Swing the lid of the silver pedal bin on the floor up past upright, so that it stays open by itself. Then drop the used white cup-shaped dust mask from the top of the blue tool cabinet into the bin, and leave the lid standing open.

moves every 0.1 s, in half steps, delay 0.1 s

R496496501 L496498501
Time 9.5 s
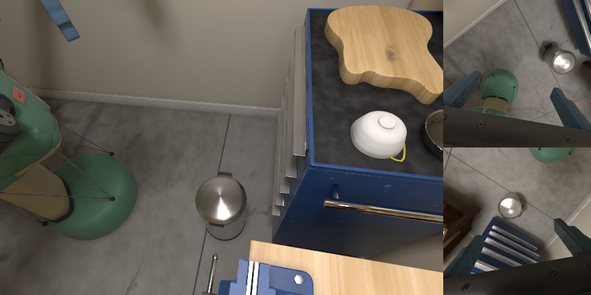C557 R426553354500600500443500582110e350531259 L428564474500600500557500418110e315531527

R504504492
R515514480502498499500
R531532462503494497500
R544548446502492499500 L499496498
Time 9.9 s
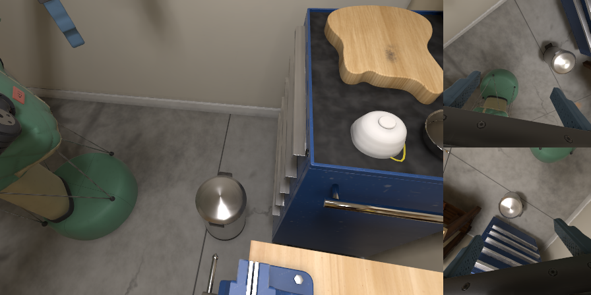C557 R428555351500600501442500582110e351534257 L428564474500600500557500418110e315531527

R550562438501492502500
R552570437501490502500e541570461
R550576441501488502500e539572463
R548578445501486502500e519546476
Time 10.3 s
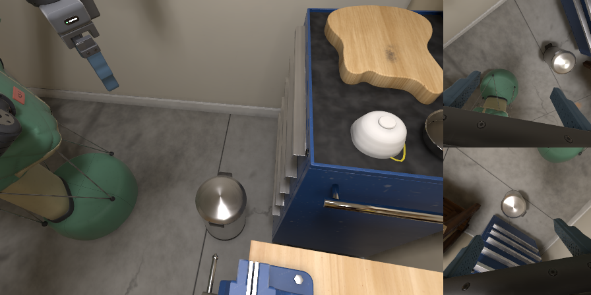C557 R440569338499600503437497577110e357548248 L428564474500600500557500418110e315531527

R548586448500486503500e510530484
R542586453498484501500e520538484
R540592457498482504500e536554481 L496498501
R540596460498482504495e540560483
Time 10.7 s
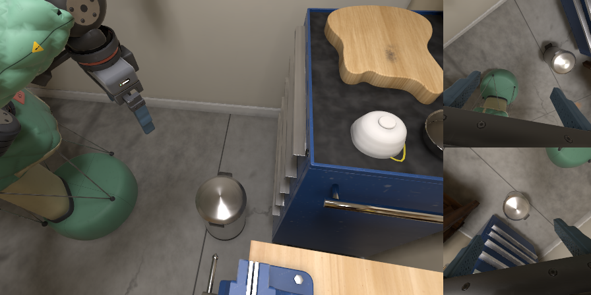C557 R450588327497600503428495570110e360557242 L428564474500600500557500418110e315531527

R539600466498480504500e541558487
R535600474497478505494
R532600479497478505500
R529600484497478505495
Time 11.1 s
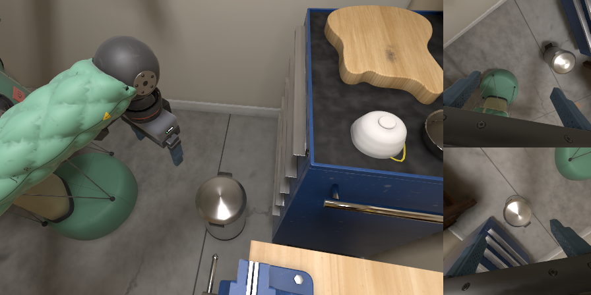C557 R458610320491600501419493558099e367569238 L428564474500600500557500418110e315531527

R527606488497474505500
R525606495495472507494
R524606501495472507500e554546510
R521606506495470507494
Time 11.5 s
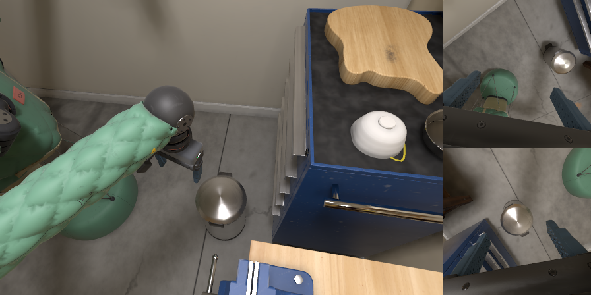C557 R465633318487599496410489542088e374579238 L428564474500600500557500418110e315531527

R519608510495468507500
R517606517495466507494
R515606521494464508500
R513606525494462508494
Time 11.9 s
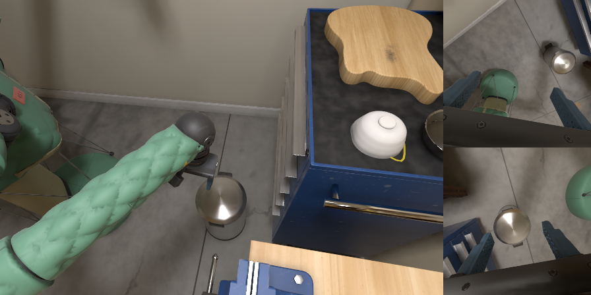C557 R469657321483598489403485520076e385589240 L428564474500600500557500418110e314531527

R511600530494462508500
R509594534494462508495
R506588536494462505500
R505586537494462505495
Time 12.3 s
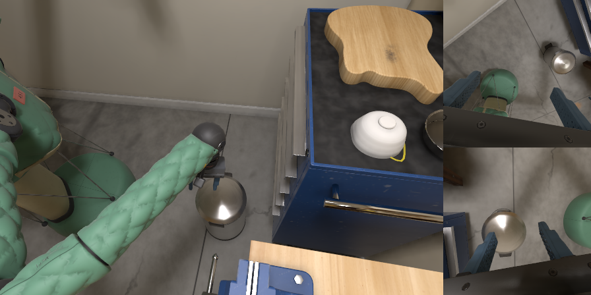C557 R472678327481596480403479493065e398609244 L428564474500600500557500418110e314531527

R505578537492462506500
R504574540492462506495
R503570542492462506500
R500566541491462505497e532606549
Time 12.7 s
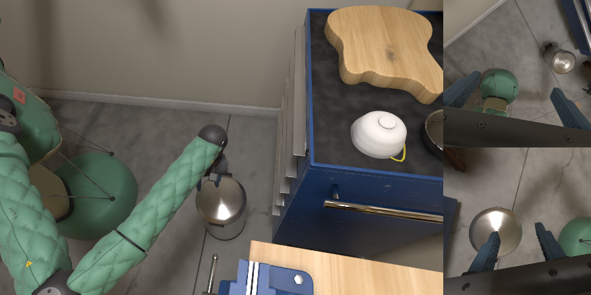C557 R473695336483594470409473467055e406635250 L428564474500600500557500418110e314531527

R500560541491462505500e532576549
R500556541491462505500e532554546
R500554541490462503500e534544547
R501552543488462505500e533546550
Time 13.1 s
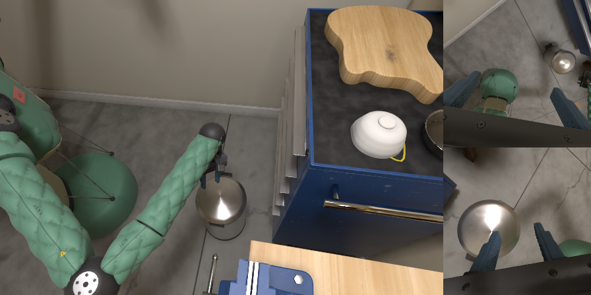C557 R474709344489591460423467446052e412651258 L428564474500600500557500418110e314530527

R502546540488464505500e529544548
R500544541490464503500e528532544
R500542541490462503500e528532547
R502538540488462505500e525536547
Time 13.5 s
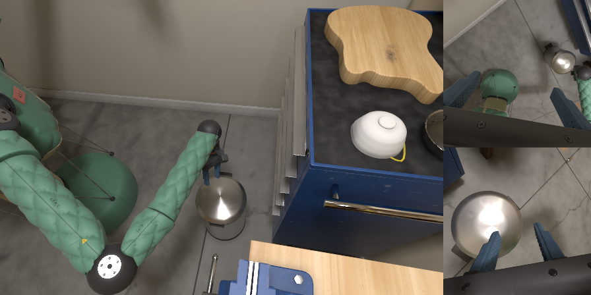C557 R475720353498587450441459430052e418658267 L428564474500600500557500418110e314530527

R500538541488462505500
R502532540487464503500
R502532540486464501500
R502528540486464501500
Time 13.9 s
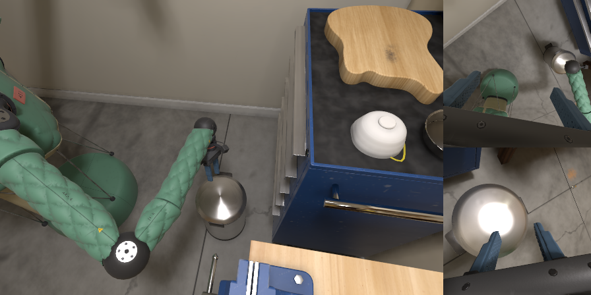C557 R475727361508583444461451422052e423664276 L428564474500600500557500418110e314530527

R502526540486464501500
R502524540484464503500
R505522537483464501500
R506520539483464501500
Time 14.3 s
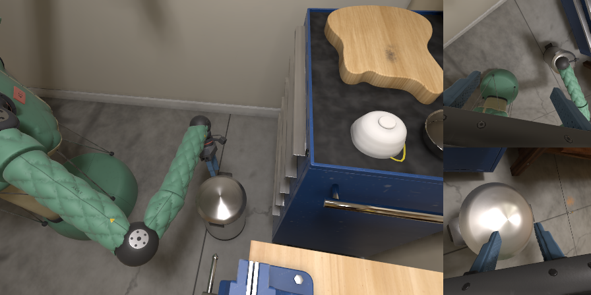C557 R476734370524576439485441421052e426670284 L428564474500600500557500418110e314530527

R505518537483464501500
R505514537482464500500
R505512537482464500500
R505510537482466500500
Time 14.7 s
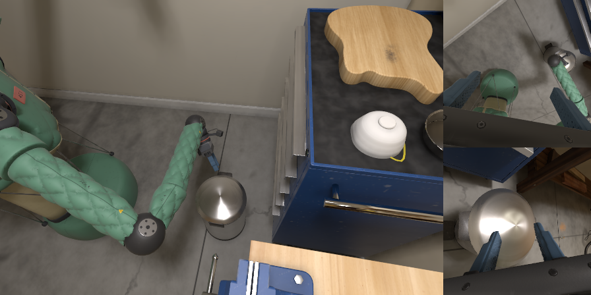C557 R478739378540567438506430428052e429673291 L428564474500600500557500418110e314530527

R508508535480468498500
R507508533480468498500
R507504533479466496500
R507504533477466498500
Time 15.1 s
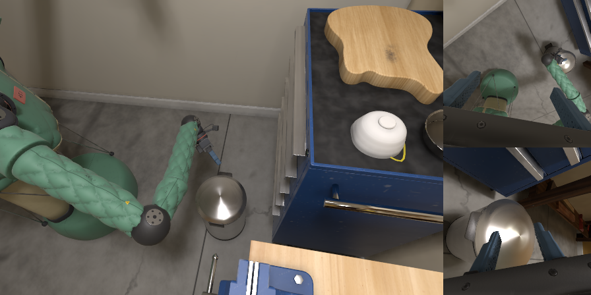C557 R480741385555558440521421442052e432674298 L428564474500600500557500418110e314530527

R508502535476468496500
R509500534478470495500
R508498532478470495500
R508496532476470496500
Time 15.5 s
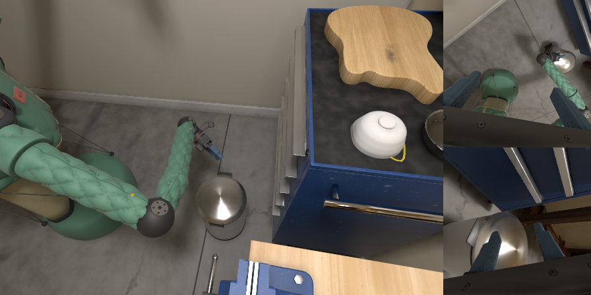C557 R482742392570547446530412463052e434674303 L428564474500600500557500418110e314530527

R506496526481476495500
R505496519486482496500
R502496509490490498500
hold
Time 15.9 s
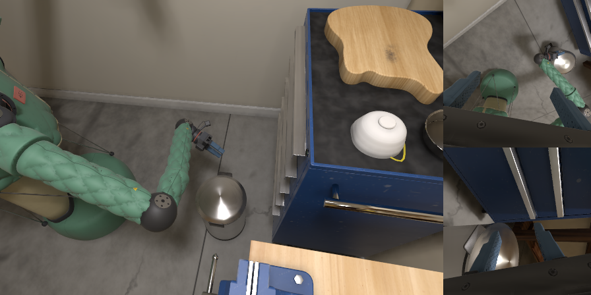C557 R483742397579538452532407480052e436673307 L428564474500600500557500418110e314530527

R498496501
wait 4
R497494500
hold
R497494500
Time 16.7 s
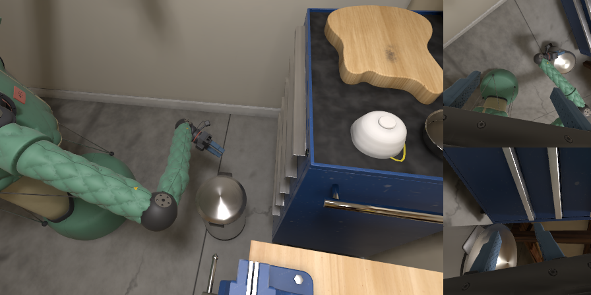C557 R483742397580537452532407481052e437673307 L428564474500600500557500418110e314530527

hold
hold
R498516501
R498540501
R498568501500498500500
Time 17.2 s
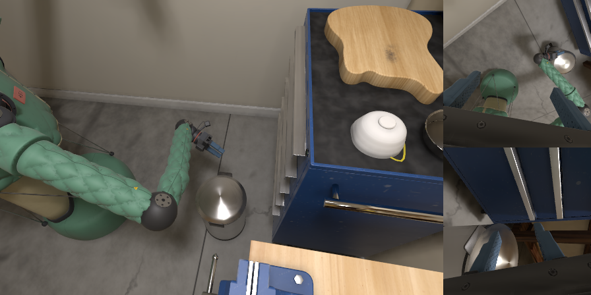C557 R483745398579537452532407481052e437673308 L428564474500600500557500418110e314530527

R500588503
R498604501
R498604501502498499500
R501596489
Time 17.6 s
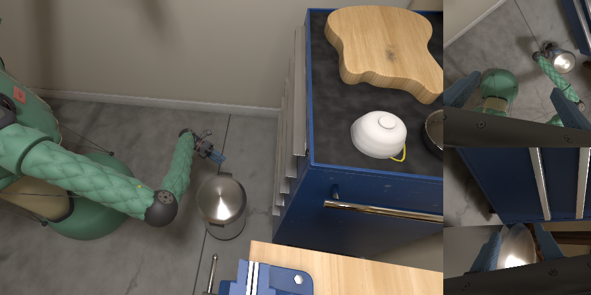C557 R483764398580537453532407481052e435682313 L428564474500600500557500418110e315530527

R507580477
R514546460
R517514455e498492481
R514488460
